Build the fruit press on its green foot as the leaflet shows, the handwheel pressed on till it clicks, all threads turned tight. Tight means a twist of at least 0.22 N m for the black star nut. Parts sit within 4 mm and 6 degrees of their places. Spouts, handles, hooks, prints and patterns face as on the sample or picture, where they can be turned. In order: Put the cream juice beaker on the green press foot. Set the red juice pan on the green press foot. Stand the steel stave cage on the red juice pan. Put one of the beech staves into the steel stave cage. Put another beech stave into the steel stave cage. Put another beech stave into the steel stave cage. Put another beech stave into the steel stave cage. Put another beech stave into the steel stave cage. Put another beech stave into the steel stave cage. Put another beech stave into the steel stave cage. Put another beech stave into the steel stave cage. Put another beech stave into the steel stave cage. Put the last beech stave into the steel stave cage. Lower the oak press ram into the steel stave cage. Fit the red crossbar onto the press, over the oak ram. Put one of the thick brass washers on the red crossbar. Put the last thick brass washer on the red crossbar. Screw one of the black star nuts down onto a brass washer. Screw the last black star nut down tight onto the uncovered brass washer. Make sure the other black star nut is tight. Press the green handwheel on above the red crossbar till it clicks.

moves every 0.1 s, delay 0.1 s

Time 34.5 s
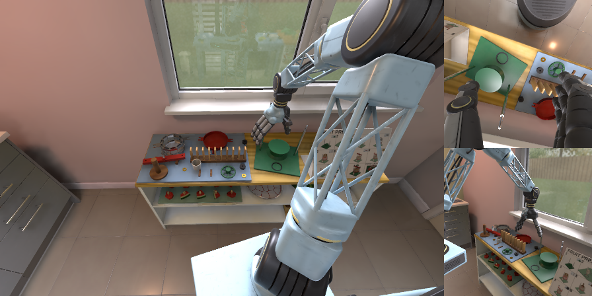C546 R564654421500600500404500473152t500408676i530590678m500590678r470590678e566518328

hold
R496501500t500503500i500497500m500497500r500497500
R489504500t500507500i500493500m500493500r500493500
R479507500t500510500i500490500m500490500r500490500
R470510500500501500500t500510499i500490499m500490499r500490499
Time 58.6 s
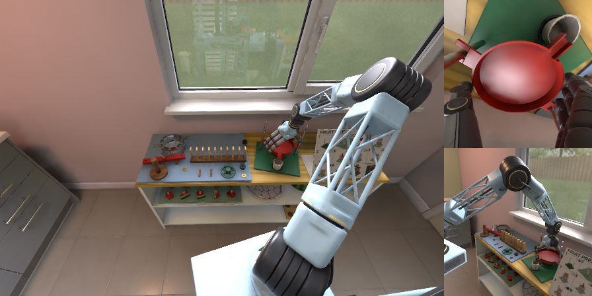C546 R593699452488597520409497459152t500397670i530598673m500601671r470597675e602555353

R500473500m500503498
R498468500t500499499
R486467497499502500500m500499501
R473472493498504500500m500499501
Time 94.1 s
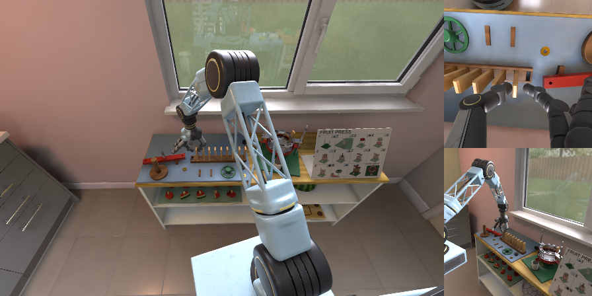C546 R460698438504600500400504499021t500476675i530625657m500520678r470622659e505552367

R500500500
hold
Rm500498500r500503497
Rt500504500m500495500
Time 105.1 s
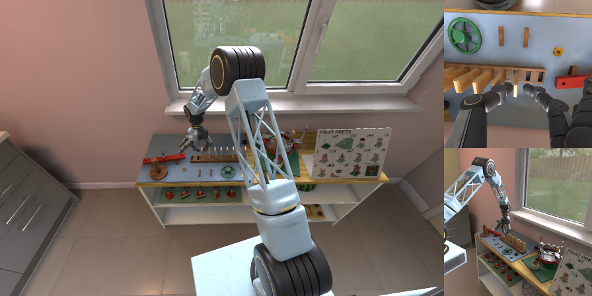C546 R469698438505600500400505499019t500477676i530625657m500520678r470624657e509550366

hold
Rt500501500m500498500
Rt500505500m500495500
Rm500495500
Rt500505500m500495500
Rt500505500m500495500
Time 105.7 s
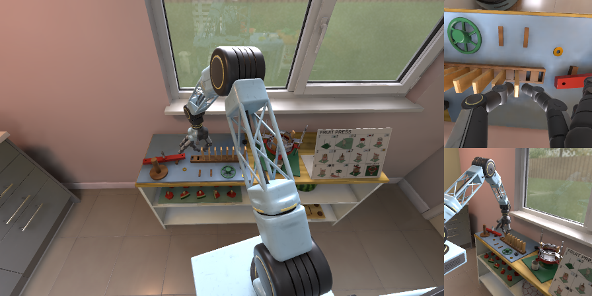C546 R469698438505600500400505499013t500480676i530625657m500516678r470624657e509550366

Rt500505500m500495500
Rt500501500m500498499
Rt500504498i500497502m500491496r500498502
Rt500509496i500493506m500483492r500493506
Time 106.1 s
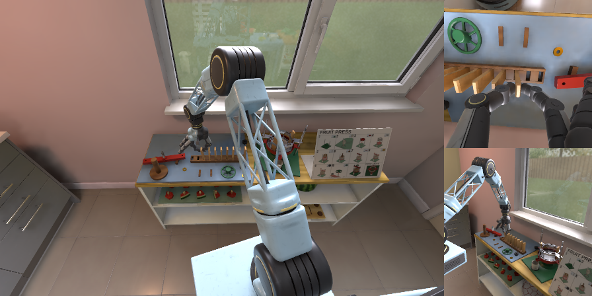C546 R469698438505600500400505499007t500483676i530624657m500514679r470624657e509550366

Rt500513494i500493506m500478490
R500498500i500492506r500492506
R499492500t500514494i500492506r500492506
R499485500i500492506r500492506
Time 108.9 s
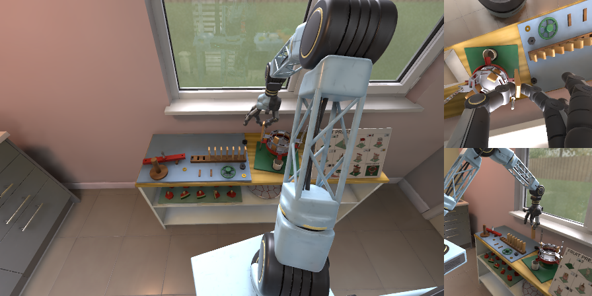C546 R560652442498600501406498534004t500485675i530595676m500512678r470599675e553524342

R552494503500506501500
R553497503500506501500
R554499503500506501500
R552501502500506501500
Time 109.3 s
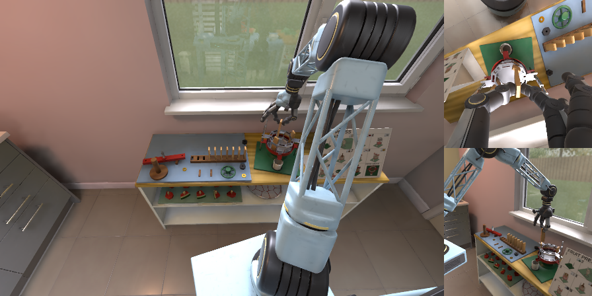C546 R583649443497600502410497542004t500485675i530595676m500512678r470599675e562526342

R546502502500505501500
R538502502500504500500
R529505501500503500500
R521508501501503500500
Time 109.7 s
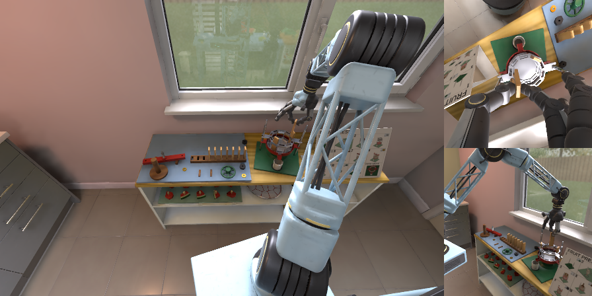C546 R602650444495600501413495549004t500485675i530595676m500512678r470599675e571530345

R513515501
R506521500
R502519500
R501512500
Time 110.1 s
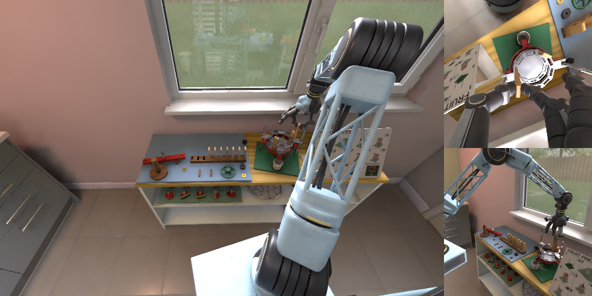C546 R607658444495600502414495551004t500485675i530595676m500512678r470599675e575534347

R500506499
R499502500
hold
hold
R500504501500500501500
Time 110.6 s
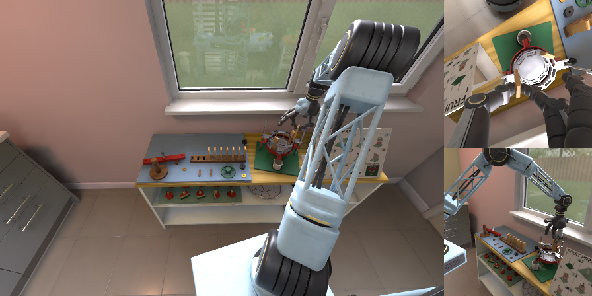C546 R607660444496600502414495551004t500485675i530595676m500512678r470599675e575534348

R499509501500501502500
R500512501
R500513501
R500517500e499507509
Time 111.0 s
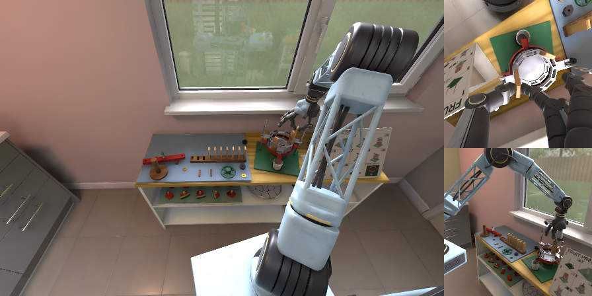C546 R607663444494600502414493551004t500485675i530595676m500512678r470599675e576536349

R500522499e499509510
R500524500e502509509
R499522499e504509508
R499518499
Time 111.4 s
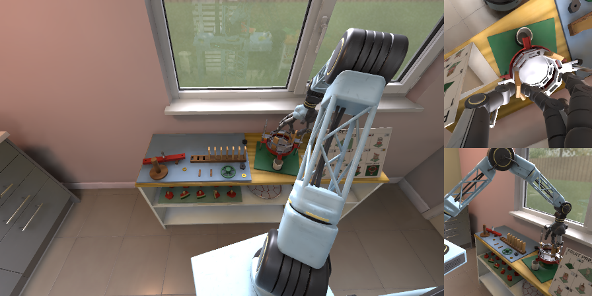C546 R607672444494600502414493551004t500485675i530595676m500512678r470599675e577539353

R499513500
R500509500
R500507500
R500504500
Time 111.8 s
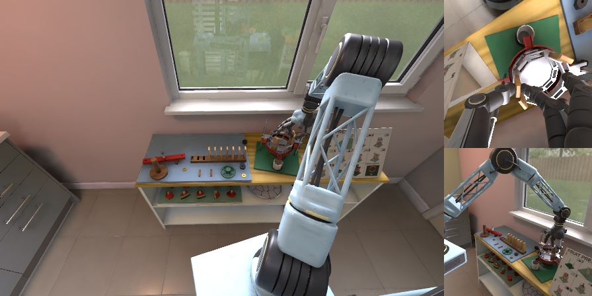C546 R607678444494600502414493551004t500485675i530595676m500512678r470599675e578542355

hold
hold
R500500500t500510496m500484494
R500501500t500504499m500495498
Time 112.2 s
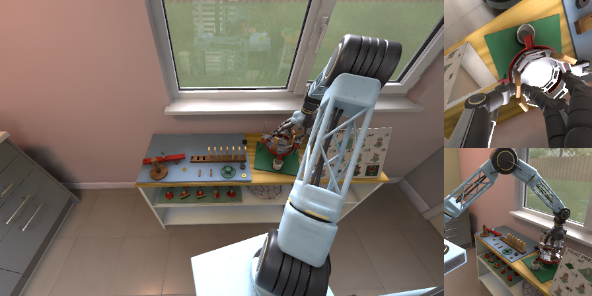C546 R607679444494600502414493551004t500485675i530595676m500512678r470599675e578542356

Rt500499500m500500499
Rm500501500
Rt500499500
R500499500t500499500m500501500
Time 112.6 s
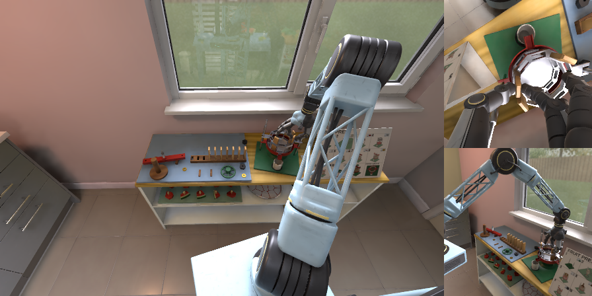C546 R607680444494600502414493551008t500483676i530595676m500514678r470599675e578542356

R500493500t500497500m500502500
R500487500t500493500i500510495m500506500r500508495
R500482500t500494500i500519489r500514491
R500478500t500497500i500520488r500519487
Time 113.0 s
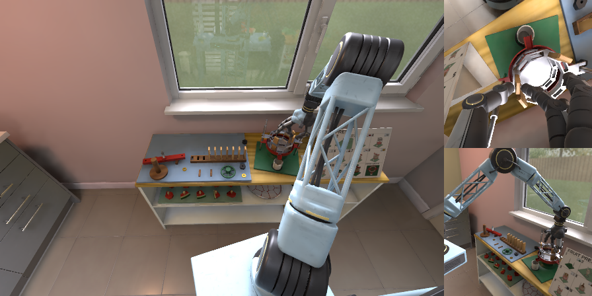C546 R607676444494600502414493551015t500479676i530600674m500518678r470603673e578541355

R500470500i500518488r500515489
R497464499i500512491r500511491
R483468499499498499500i500508494r500507494
R468476499499496499500i500505496
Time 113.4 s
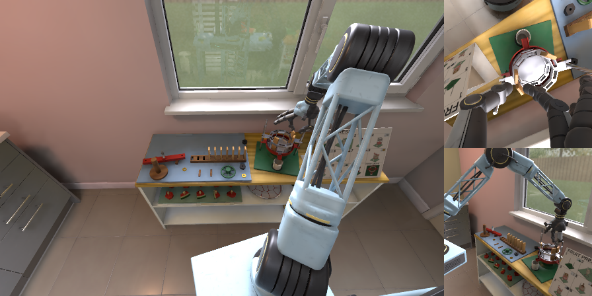C546 R604661444494600502414494550020t500477676i530622659m500520678r470622659e573534349

R455489498499494499500
R450500497500494499500
R448508497500494499500r500501499
R447512497500493499500
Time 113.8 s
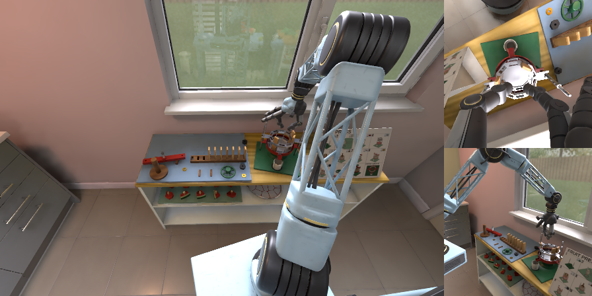C546 R586659444496600502410495544020t500477676i530625657m500520678r470624658e567530347

R448513497500493499500
R449514497500494499500
R449515497500494499500
R449515497500493499500
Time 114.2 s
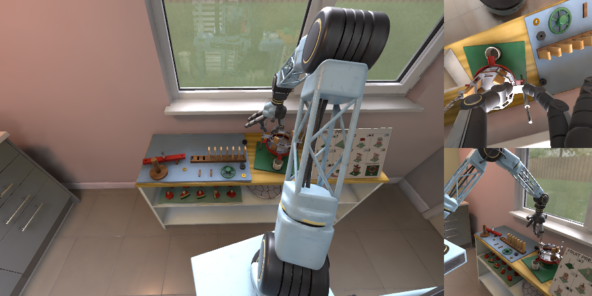C546 R561666442498600501406497533020t500477676i530625657m500520678r470625657e555529348

R449514496500494499500
R449514497500494499500
R449515497500493499500
R448515497500493499500
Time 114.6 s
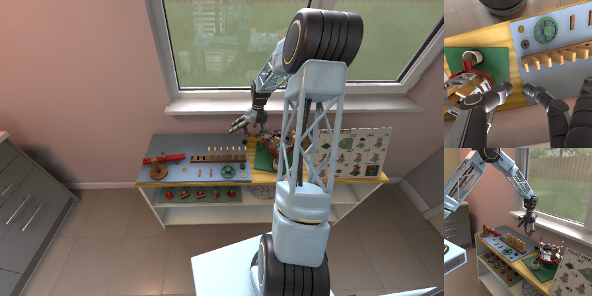C546 R542672441499600501403499525020t500477676i530625657m500520678r470625657e548530351

R448514496499494499500
R449514497500494499500
R449515498500494499500
R449515497500494499500
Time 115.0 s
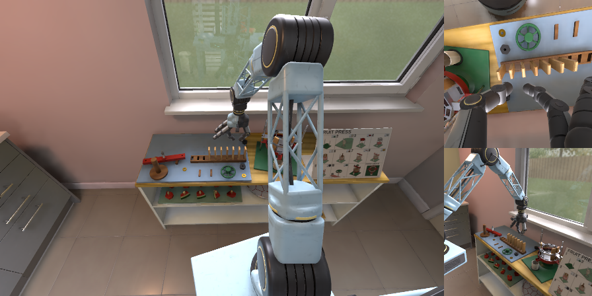C546 R519678440501600501401501516020t500477676i530625657m500520678r470625657e537533354

R449515496500493499500
R450514497500493499500
R452513497500494499500
R455513497500495499500
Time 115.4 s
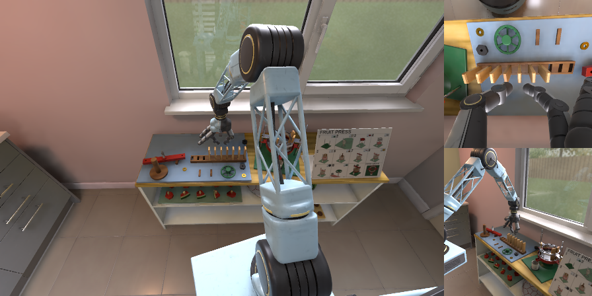C546 R497685439503600500400503506020t500477676i530625657m500520678r470625657e526537359

R462511498500495499500
R470509498500496500500
R480506499500498500500
R488503499500499500500
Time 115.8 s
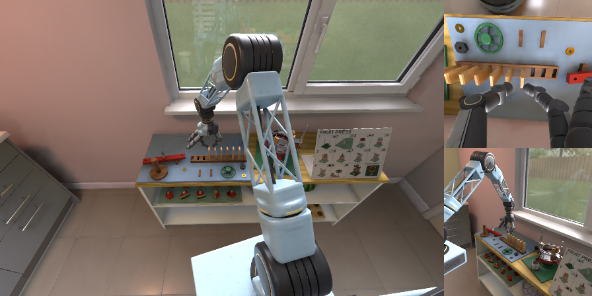C546 R482689438505600500400505500020t500477676i530625657m500520678r470625657e516542361

R494501499
R498500500
hold
hold
R500506500
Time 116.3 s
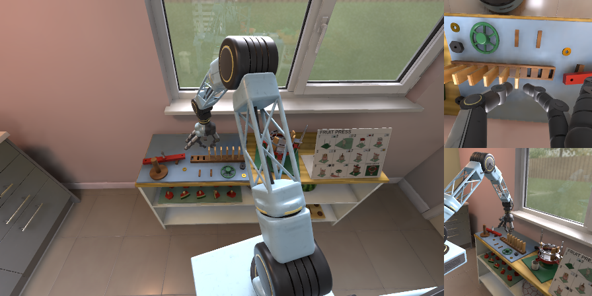C546 R479690438505600500400505499020t500477676i530625657m500520678r470625657e514543362

R500513499
R499516499
R499514500
R498511500
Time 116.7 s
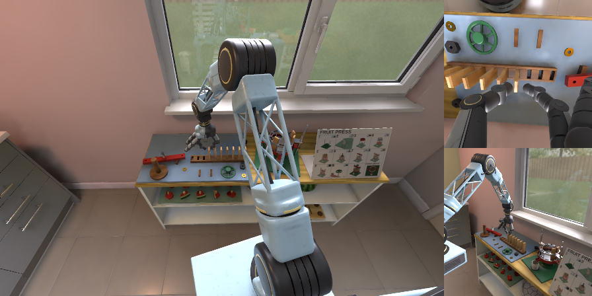C546 R479694438505600500400505499020t500477676i530625657m500520678r470625657e514545364

R497507500
R498503500
R500501500
hold
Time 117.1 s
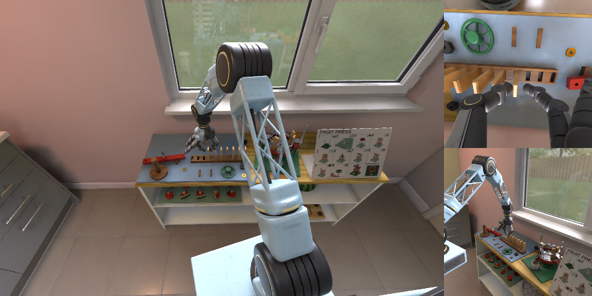C546 R478698438505600500400505499020t500477676i530625657m500520678r470625657e512547365

hold
Rt500502500m500498500
Rt500505500m500495500
Rm500495500
Rt500505500m500495500
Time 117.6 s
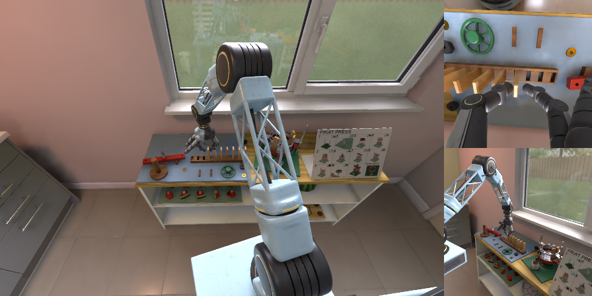C546 R478698438505600500400505499017t500479676i530625657m500519678r470625657e512548365

Rt500505500m500494500
Rt500505500m500495500
Rt500501500m500499500
Rt500505498i500498501m500491496r500498502
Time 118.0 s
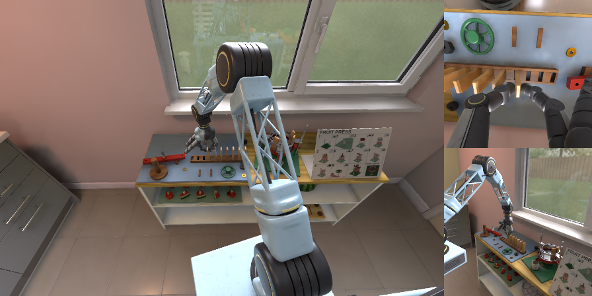C546 R478698438505600500400505499007t500484676i530625657m500514679r470625657e512548365

Rt500510496i500495504m500483492r500494505
Rt500514494i500493506m500478489r500493506
R500499500t500513494i500492506r500492506
R499492500t500514494i500492506m500478490r500492506
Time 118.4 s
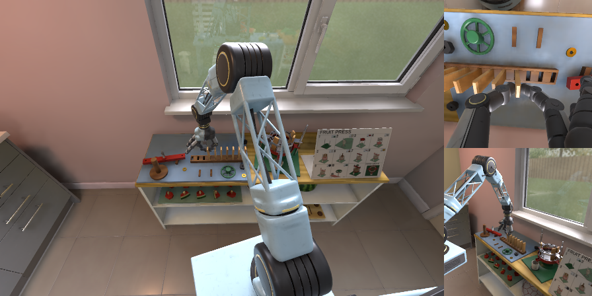C546 R478698438505600500400505499004t500485676i530619661m500512678r470619662e512548365

R498483500i500492506r500492506
R499475500i500492505r500492505
R501469500500501500500i500492505r500492505
R505461500500502500500i500492505r500492505
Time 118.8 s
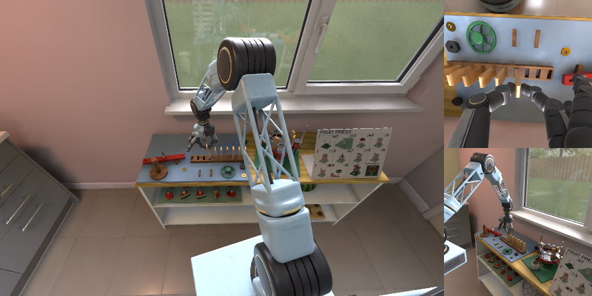C546 R478690438505600500400505499004t500485675i530609669m500512678r470609669e513544363

R509456500500502500500i500492505r500492505
R511459500500503500500i500492504r500492504
R512467500500504500500r500493504
R518477500500505500500i500496502r500494503
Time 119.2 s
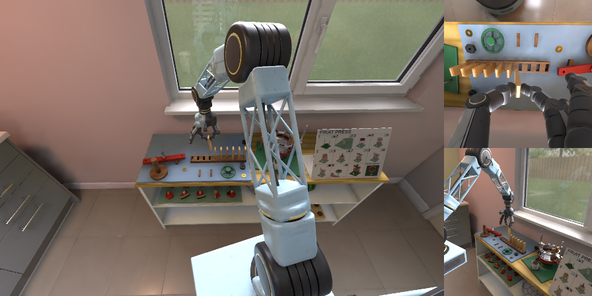C546 R482672438504600501400504503004t500485675i530599674m500512678r470600674e517535355

R528483500500507501500i500496502
R539487500500511501500e514488490
R548489501500513501500e516488489
R553489500501514501500
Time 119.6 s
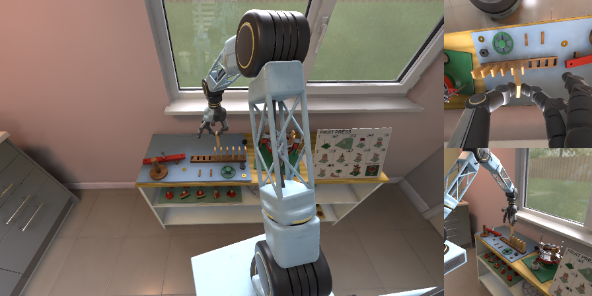C546 R495665438503600501401503517004t500485675i530595676m500512678r470595676e523530349

R556489500501515501500
R555488500500515500500
R554489500500515500500
R555489500501515501500
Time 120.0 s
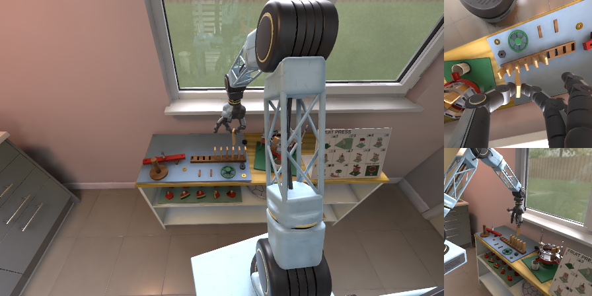C546 R519661438502600501408502538004t500485675i530595677m500512678r470595676e532525345

R556488500501515501500
R556489500500515501500
R554489501500515501500
R555489500501515500500
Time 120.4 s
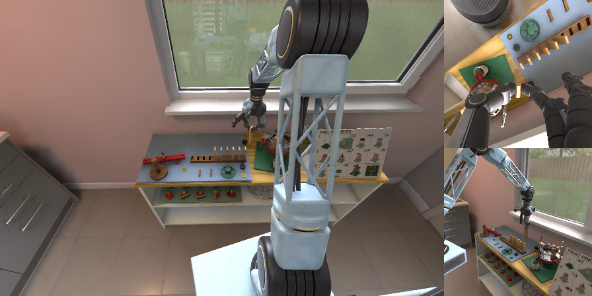C546 R543656438500600502419499558004t500485675i530595677m500512678r470595676e540522341

R555488500501515500500
R554489500501515501500
R555490500500515501500
R556493500500516501500
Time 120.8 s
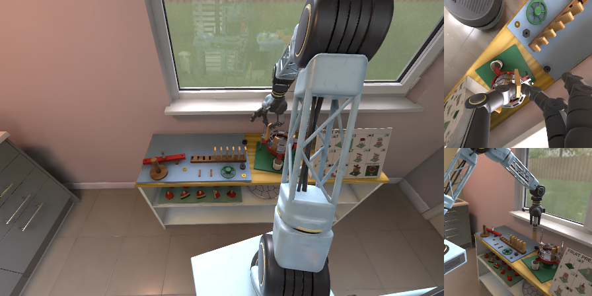C546 R567651437500600503434497575004t500485675i530595677m500512678r470595676e548521339

R555497500500515501500
R549500500501513501500
R543502500501512501500
R533504500500509500500
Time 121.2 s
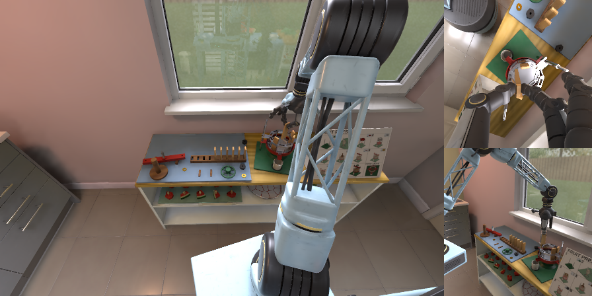C546 R590650437498600504452495587004t500485675i530595677m500512678r470595676e556523340

R524509500500507500500
R514516500
R508520500501502500500
R503519500
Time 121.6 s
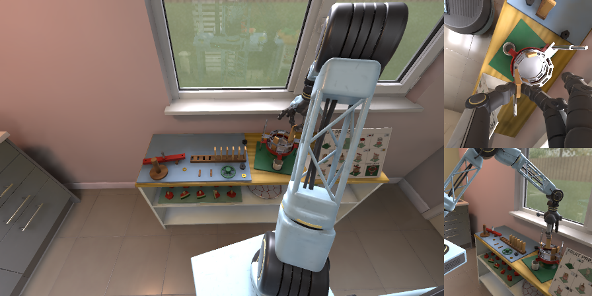C546 R599656437498600505460495592004t500485675i530595677m500512678r470595676e561527344

R500513500
R499506499
hold
hold
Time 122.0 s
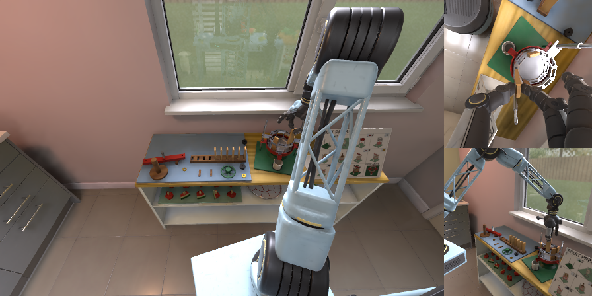C546 R599660437498600505460495592004t500485675i530595677m500512678r470595676e562528345

hold
R500504501
R500509501500501501500
R499512501
R500514500
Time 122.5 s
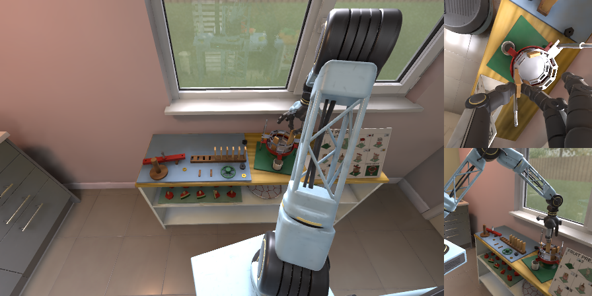C546 R599662437497600505461494592004t500485675i530595677m500512678r470595676e562529346

R500518499
R500522499
R500523500
R500522500
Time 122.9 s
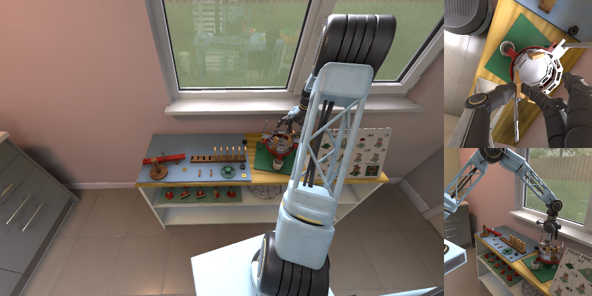C546 R599669437497600505461494592004t500485675i530595677m500512678r470595676e563532349

R500517500
R500512499
R500509500
R499507500
